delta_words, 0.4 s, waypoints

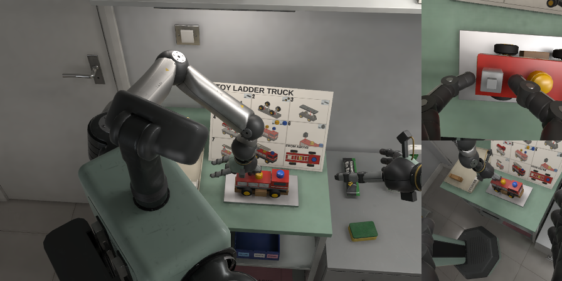R 338 932 679, -51 61 60, 85 24 47, 126, tips 0 -75 145, 23 74 147, 0 74 147, -23 74 147. L 67 1338 971, 1 95 31, 100 2 -10, 36, tips 0 28 145, 23 -98 133, 0 -26 146, -23 -99 132. Base. Camera 1443, -2 77 64, 100 3 0

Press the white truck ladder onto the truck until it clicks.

R right 0 tipaway 0 L up 3 close 7t500495500i500496496m500505500r500497497 B500500500
